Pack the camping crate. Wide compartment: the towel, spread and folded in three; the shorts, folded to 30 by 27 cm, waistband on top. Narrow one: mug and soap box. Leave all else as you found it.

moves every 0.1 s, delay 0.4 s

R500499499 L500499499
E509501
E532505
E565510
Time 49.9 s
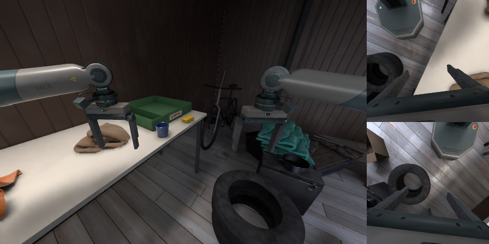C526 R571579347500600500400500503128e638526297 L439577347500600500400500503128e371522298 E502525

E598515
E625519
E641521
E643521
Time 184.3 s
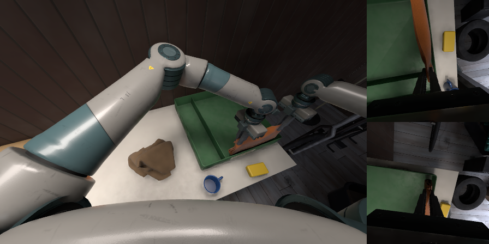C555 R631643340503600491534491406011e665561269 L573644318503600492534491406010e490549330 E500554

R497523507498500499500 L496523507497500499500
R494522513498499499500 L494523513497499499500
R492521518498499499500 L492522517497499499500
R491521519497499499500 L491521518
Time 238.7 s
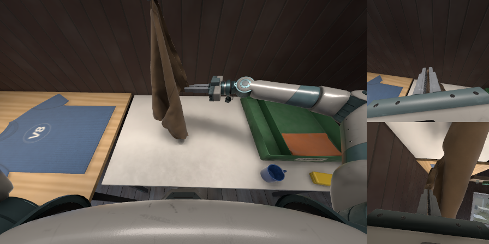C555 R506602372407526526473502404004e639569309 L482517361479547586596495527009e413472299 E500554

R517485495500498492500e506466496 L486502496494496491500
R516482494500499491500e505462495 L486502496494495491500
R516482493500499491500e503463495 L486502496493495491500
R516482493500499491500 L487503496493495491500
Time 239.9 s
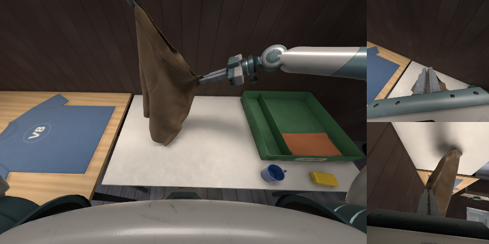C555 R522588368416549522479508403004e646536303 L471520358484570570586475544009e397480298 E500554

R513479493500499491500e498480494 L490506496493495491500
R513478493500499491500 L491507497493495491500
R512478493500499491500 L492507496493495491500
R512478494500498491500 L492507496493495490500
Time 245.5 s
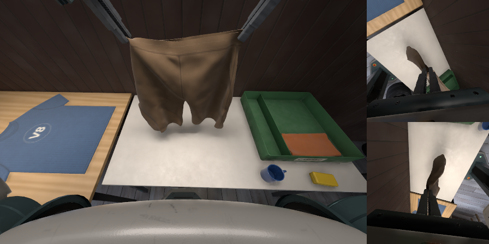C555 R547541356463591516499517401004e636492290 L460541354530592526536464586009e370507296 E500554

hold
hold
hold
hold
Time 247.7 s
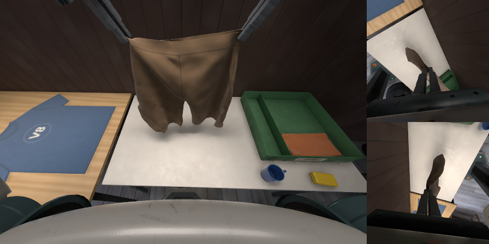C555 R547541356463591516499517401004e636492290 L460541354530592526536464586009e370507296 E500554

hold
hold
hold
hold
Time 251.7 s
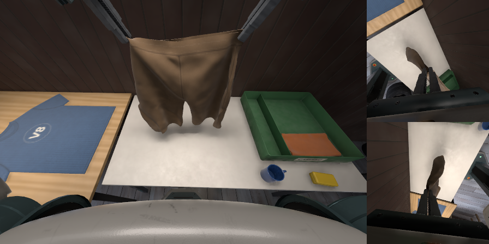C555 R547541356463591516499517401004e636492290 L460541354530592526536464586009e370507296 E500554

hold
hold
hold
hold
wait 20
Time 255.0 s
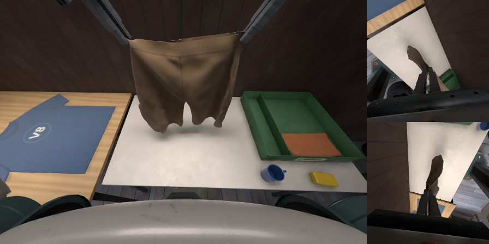C555 R548541353463591516499517401004e638493287 L461541351530592524536465587009e370506295 E500554

R508502477498500500500 L507501478497501500500
R509502476 L507501476497501500500
R509502475498500500500 L507501475497501500500
R510502474498499500500e511506487 L508502474497502500500e502495498
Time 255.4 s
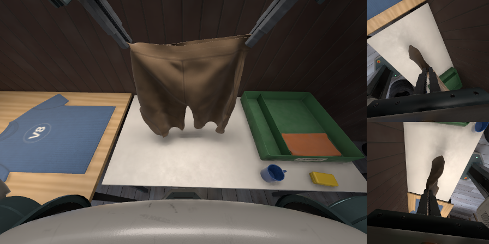C555 R551541347463592515499515401004e641493284 L463541345530593521537468587009e370505295 E500554

R510503473498499500500e511506486 L508503474496502500500
R511503472498499500500 L509503473496502500500
R511504471498500500500 L509503472496501500500
R511504471497500500500 L510503471496501500500
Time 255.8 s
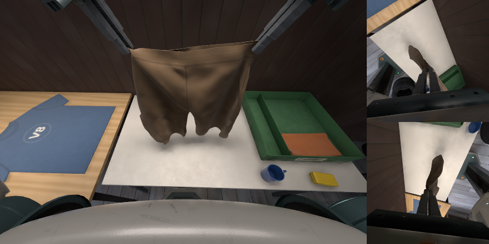C555 R554542339463592513499514401004e645496279 L465542337530594518538471588009e370505294 E500554

R511504471 L510503471496501500500
R512504470497499500500 L510504470495502500500
R512505469496499500500e511511485 L510504470495502500500
R512506468495498500500 L510505468495502500500
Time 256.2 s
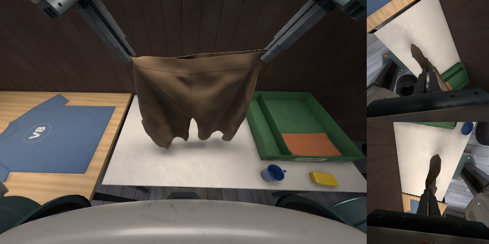C555 R558544330462592511500511401004e650499274 L468543329531594514540474588009e370503294 E500554

R512506467495499500500 L511505467495501500500
R512507466495499499500e512521492 L512507466494501500500
R513507466494499499500 L512508466494501500500
R513509467494498500500 L512509467494501500500
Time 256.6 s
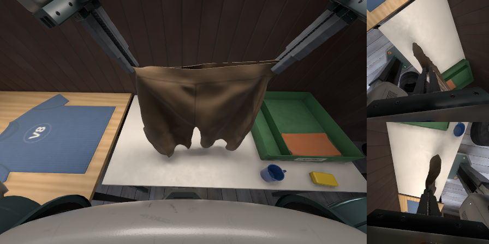C555 R561545322462592508500509400004e655504268 L472545320531595509541478589009e371501294 E500554

R513509469494498500500 L512510468494501500500
R512510470494499500500 L512510469494501500500
R511511472495499500500 L511511471495501500500
R510512475495499500500 L510512475495501500500e508497506
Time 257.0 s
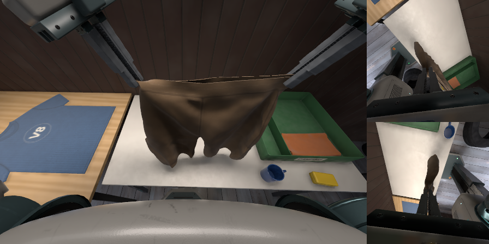C555 R566548309463593502501502400004e659510264 L476547308531595502542484589009e373499295 E500554

R510513478495499500500 L509514479495501499500e508499507
R509516483495499499500 L509516483495501499500e507502509
R509519487495499499500 L508519487496501499500
R508524490 L507524489496501500500
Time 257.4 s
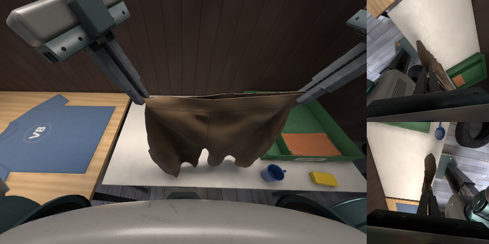C555 R571552299463593495502496400004e663517259 L481551298530595496543490590009e376497297 E500554

R507527492497499500500 L506528491497500500500
R505528494 L505529494498500500500
R504527497498500500500 L503528498
R503525504 L502526505499500500500
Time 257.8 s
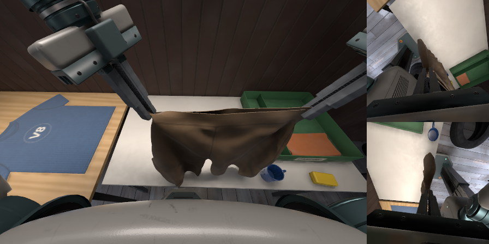C555 R574558293463592490504490401004e666524257 L485557292531595490544495590009e379497300 E500554

R502524511 L501524511
R501522518e499500506 L500523517
R500522521 L500522521
R500521522 L499522523
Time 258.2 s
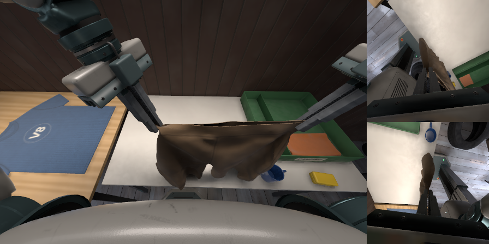C555 R577568292463592486504487401004e668531254 L487567290530594487544498590009e382500304 E500554

R500521522 L499522522
R500521521502500500500 L499521521502500500500
R500521520503500500500 L499521520503500500500
R499521520 L499521520
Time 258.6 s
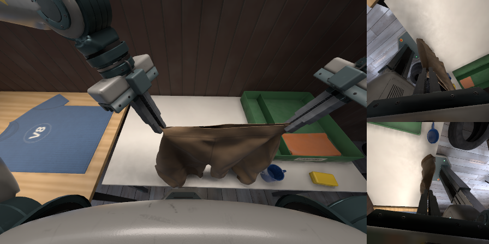C555 R578576297463592485504486401004e668532256 L488576295530594486544499590009e383506309 E500554

R499521520503501500500 L499521520503499500500
R499520520503501500500 L498521519503499500500
R499519519503501500500 L498520519503500500500
R499518518503500500500e496497511 L498519518503500499500e500512504
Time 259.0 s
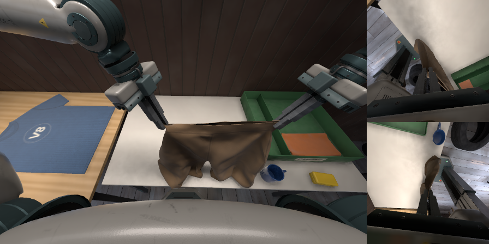C555 R578583304463592486505487401004e667532259 L488583302530594487544498590009e383512312 E500554

R499517518503501500500 L499518518
R499516517 L499517517503499500500
R499515516503501499500 L499516516
R499515515 L499514515503499500500
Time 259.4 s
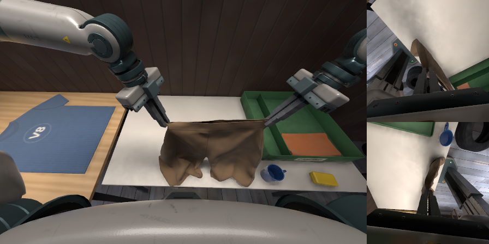C555 R578592312463592489504490401004e666533263 L488591310530595490543495590009e383517314 E500554

R500514515503500500500e498506510 L499514515
R499513513502500500500e498508511 L499513513502500500500
R499511513502500500500e498506510 L498512512502500500500
R499510512502501500500e497500509 L499511512
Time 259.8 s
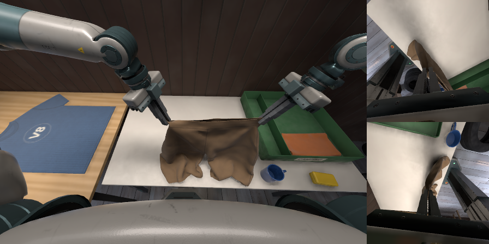C555 R577598318463592492503492400004e665532266 L488598317531595493543493590009e383520316 E500554

R499510511e497500509 L498510511
R499509510 L498510510501500500500
R499508509502500500500 L499508509502500500500
R500505506 L499505506
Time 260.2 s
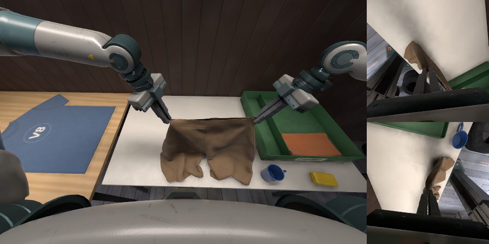C555 R577603323463593493503494400004e664534270 L488602321531595495543491590009e384524317 E500554

L499502502
hold
hold
hold
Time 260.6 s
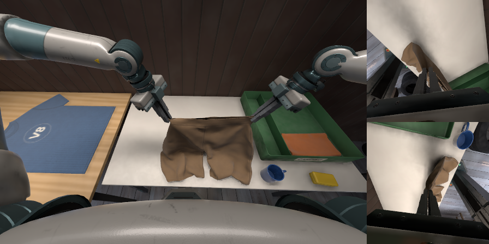C555 R577607327463593495503496400004e663534272 L487606326531595496543490590009e384526318 E500554

hold
hold
hold
R499498499
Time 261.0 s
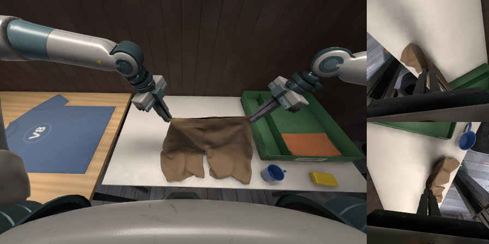C555 R577608328463593496503497400004e663535272 L487607327531595497543489590009e384527318 E500554

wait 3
R499499500 L499500500
R499502503 L499503503
R499506508501500499500 L499506508501500500500
R499510512502501498500 L499510512502499501500
R499512515503501498500 L499511515503499501500
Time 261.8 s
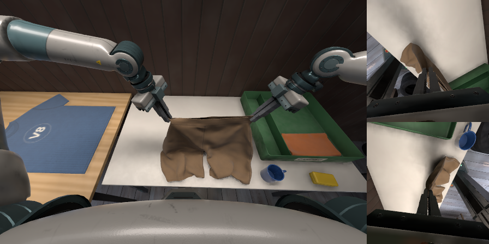C555 R577608328463593496503497400004e663535272 L487607327531595497543489590009e384527318 E500554

R499513517503501498500 L499513517503499501500
R499514519503500498500 L499514518503500500500
R499515520503500498500 L498516520504500501500
R499517522504501498500e491498519 L498518522504499501500e506508505
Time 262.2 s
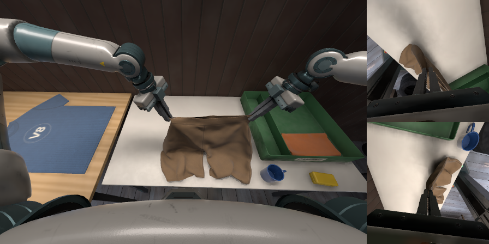C555 R577610332464593497502498400004e663534275 L487610330530595498543488590009e384528319 E500554

R499518524504501497500 L498519524504499501500
R500519525505501497500 L499520525504499501500
R500520526505501497500 L499521526505499501500
R500522527505501497500 L499522527505499501500
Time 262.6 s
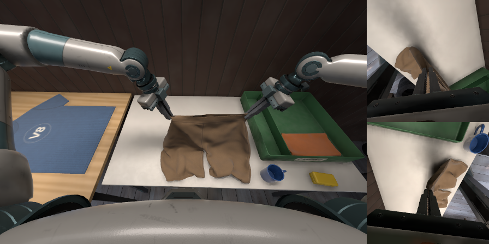C555 R577616339466594500502501400004e660535280 L487615337529596502542486589009e386531321 E500554

R499522527505501497500 L499522528505500501500
R500522528505501497500e489513521 L498522528505500501500
R499522528505501497500e489514521 L498522528505499501500e510513507
R500522528505501497500 L498523527505499501500e510514507
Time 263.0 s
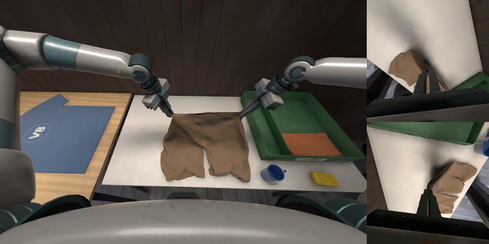C555 R577622346469595505501505400004e657534286 L487622345528596506542483589009e388535323 E500554

R500522527505501498500 L499522528505499501500e510512507
R500522527505501498500 L499523527504499501500
R499522527504501499500 L499523527504499500500
R499522528504501499500 L499523527504500500500
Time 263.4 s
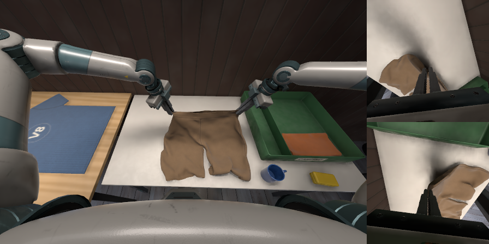C555 R577631357472596510501511401004e653538293 L487631356526596511541478588009e391539325 E500554

R499523527504501500500 L499523527504500500500
R500523527505500500500 L499523527505500500500
R500522527505500500500 L499523527505499500500
R500522527505501500500 L499523526505499500500e511515505
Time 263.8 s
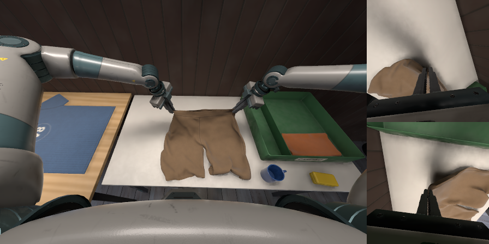C555 R577640367474595515500515401004e649541299 L487639366525595516541475588009e394544327 E500554

R499522527504501500500e485515518 L499522526504499500500
R499522527504501500500e483513519 L499522527504499500500
R499522527504501500500 L499522527504499500500
R500523527505501500500 L499524527504500500500
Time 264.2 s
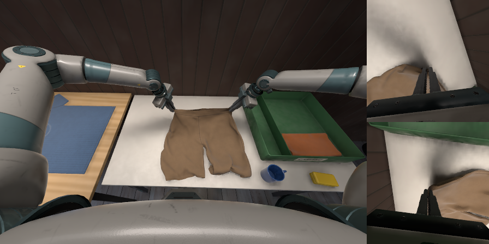C555 R577648377474595519500520402004e645546305 L486648375525595520541471586009e397551329 E500554

R500522527505501500500 L499522528504500499500
R500521527505500500500 L499522527504500500500
R499521527504500500500 L499521527505499500500
R499520527504501499500 L499520526505499500500
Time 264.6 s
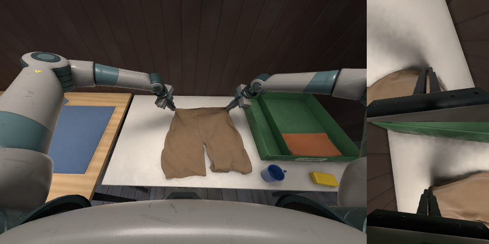C555 R576655386474594523499523403004e640551311 L486655384525594524540468586009e401556331 E500554

R500519525504501499500 L498519525504499500500
R499517524504501500500 L499518524504500500500
R500516522504501500500e481518513 L499516522504500500500
R499515520504500500500 L499515520
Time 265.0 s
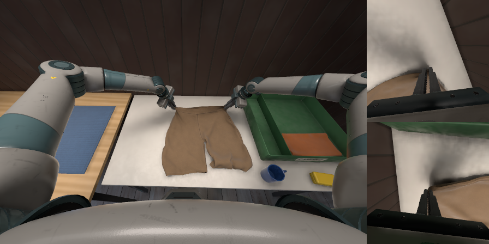C555 R576664397474592528498528404004e635557315 L486664395525593528540464584009e406562332 E500554

R500513519 L499513519503499500500
R499512517503500500500 L499513517503499500500
R500510516503501500500 L499511515e516511502
R499509513 L500509512502500500500
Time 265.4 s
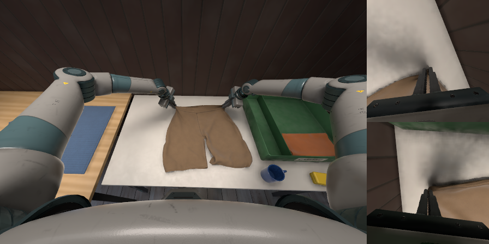C555 R576671405474591531498532405004e629564319 L486670403525591532540460583009e410569332 E500554

R500505508 L499505508
hold
R499499500
hold
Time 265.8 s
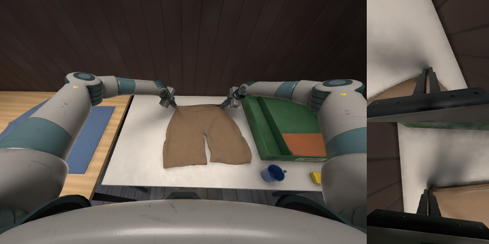C555 R576676411474590534498534406004e624569321 L486676409524591535539458582009e415573333 E500554

R499498499501500499500
hold
hold
hold
R501497502500500500532 L498499502501500500527
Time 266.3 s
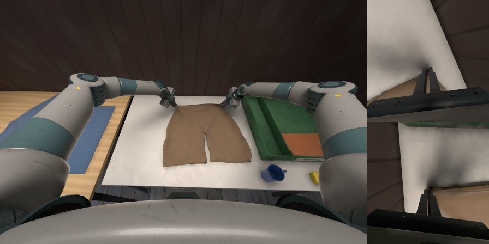C555 R576677413474590535497535406004e622572322 L486677411524590535539457582009e417574333 E500554

R502496506 L496498506
R504496510 L494498510
R506496512 L492497512
R508495512 L490496512
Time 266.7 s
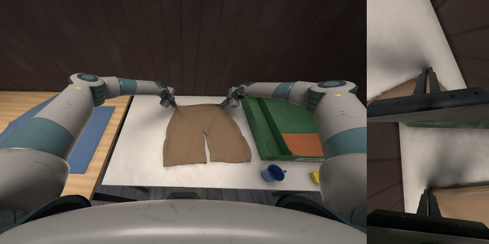C555 R576677413474590535497536407004e622571322 L486677411524590535539458582009e417574333 E500554

R507495509500501500500 L490496509500501501500
R504493505500502500500 L492494505501502502500
R502491502 L494492503501504504500
R502488501499503499500 L495488501502506506500
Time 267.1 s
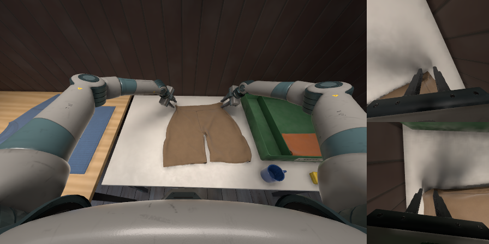C555 R578676416474590535497535406036e621573323 L484676415524590536539457581036e418575333 E500554

R502486500 L496486501502506506500
R501485499499503499500 L496484500502506506500
R500484499499503500500 L496484500501506506500
R500484499498503500500e496488504 L497484499501507507500
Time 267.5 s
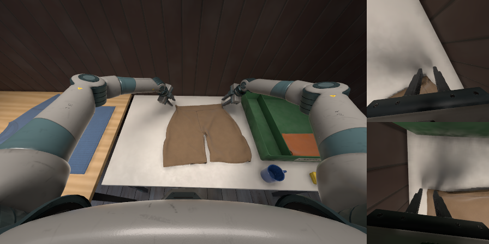C555 R580675419475590535496535406036e620573323 L481675417523590536542457580036e418575333 E500554

R500484499498503500500e496489504 L498484499502507506500
R499484498498503499500 L499486498501507506500
R499486497498504499500 L498487498501507506500
R499486496498504500500 L499487498501507506500
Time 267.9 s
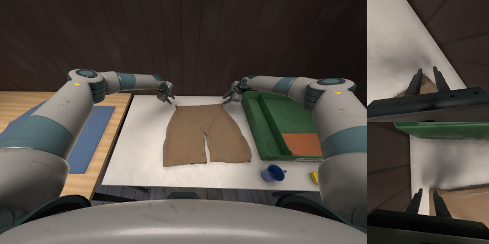C555 R580670419476591535493534406036e621570323 L480670418519591536551459576036e418570334 E500554

R499487495498505500500 L499488497501507506500
R497486494498505500500 L499488496500507505500
R496486493498505500500 L499487496500507506500
R496486492497504500500 L499488496500507505500
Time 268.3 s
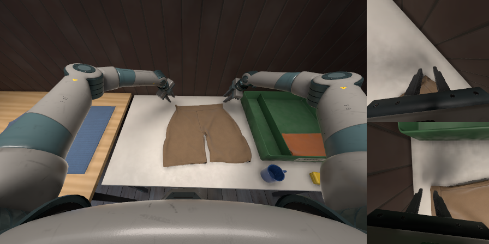C555 R580666419478592533490532406036e621565324 L480666418516592536559462571036e419566335 E500554

R496487492497504500500 L500489495501507506500
R496487492497504500500 L501489495501506505500
R495489491498504500500 L501489495501506505500
R495489492498503500500 L500491495500505504500
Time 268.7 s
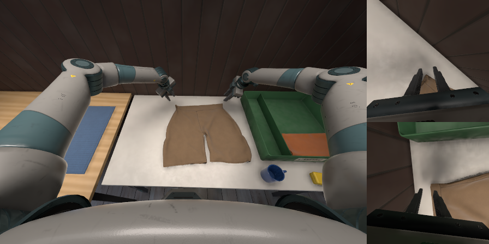C555 R580661418480592532484530406036e622561324 L479662417512593535568467565036e419563336 E500554

R495490492498503500500 L500492495500505504500
R495491493 L500493495500504503500
R496493493499502500500 L501494496500504503500
R497495495 L500496497
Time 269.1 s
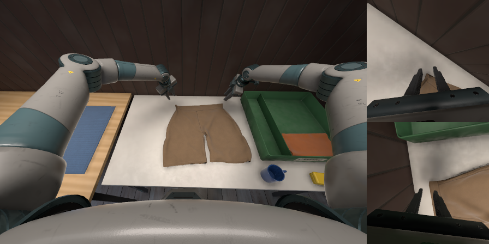C555 R579657416481593530479526406036e623557324 L480658416509593535575471559036e420559336 E500554

hold
hold
hold
R494498492499502500504
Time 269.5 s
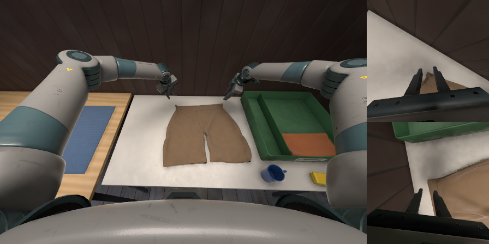C555 R578654413482594529476525406036e623554323 L480656415507594534580474555036e420557337 E500554

R489497485498504500500e497492502
R484496478498506501500
R481495475498507501500
R478496472497508501500
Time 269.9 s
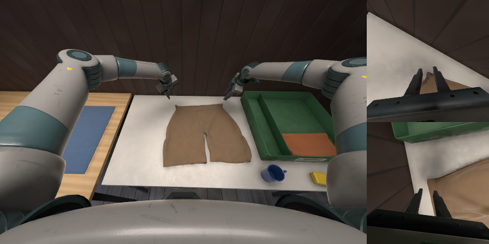C555 R577654413482594529476524406039e624554323 L480656415506594534580475554036e421557337 E500554

R476496470496508501500
R474496467496509502500
R472496464496510502500e496488502
R470496461495511502500e496492502 Le505501501
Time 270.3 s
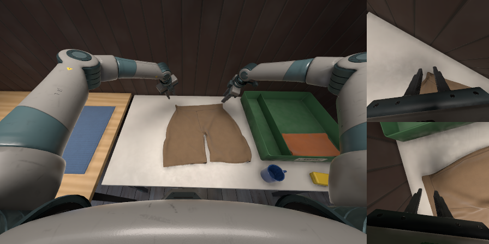C555 R572653406484595528469522408040e624550323 L480656415506594534580475554036e421557337 E500554

R467497458495511502500e496501503
R466497458495511502500e498507502
R466498457495511502500e496505503
R466498458495512502500e491500506
